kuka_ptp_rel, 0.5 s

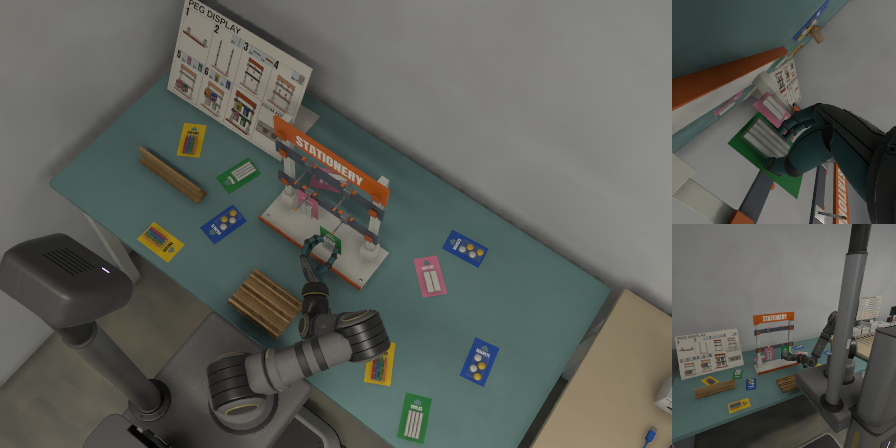R joints 39 69 27 127 121 74 66, 484 89 880, 100 -1 1, 1 100 0, 35, tips 12 16 104, 20 63 105, 5 63 105. Torso joints 586. Base. Camera -96 -290 2453, 37 23 -90, 59 -80 4

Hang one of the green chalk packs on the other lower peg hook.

PTP_REL {A1 -1.77, A2 1.52, A3 1.15, A4 -7.15, A5 0.33, A6 -3.54, A7 3.92}
GRIP(20.1)
